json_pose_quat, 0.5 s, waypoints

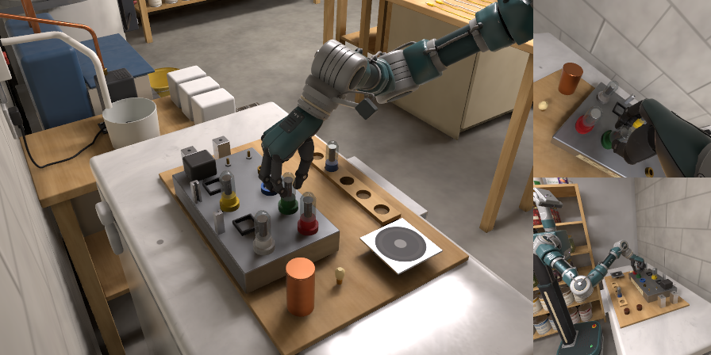R 606 -134 115, 3 0 -100, 99 17 3, 18, tips 16 30 124, 24 63 125, 6 63 125, -10 43 56, -22 42 51. Base. Camera 854 516 652, -25 -76 -60, -94 34 -4
{"arm": {"position": [0.606, -0.134, 0.115], "rotation": [0.010, 0.645, 0.764, 0.011], "gripper": 0.018, "thumb": [0.016, 0.030, 0.124], "index": [0.024, 0.063, 0.125], "middle": [0.006, 0.063, 0.125], "ring": [-0.010, 0.043, 0.056], "little": [-0.022, 0.042, 0.051]}, "base": [0.000, 0.000, 0.000]}

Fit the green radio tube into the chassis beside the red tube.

{"arm": {"position": [0.607, -0.134, 0.113], "rotation": [0.009, 0.645, 0.764, 0.013], "gripper": 0.003, "thumb": [0.019, 0.062, 0.111], "index": [0.021, 0.046, 0.119], "middle": [0.005, 0.047, 0.118], "ring": [-0.011, 0.043, 0.056], "little": [-0.021, 0.042, 0.051]}}
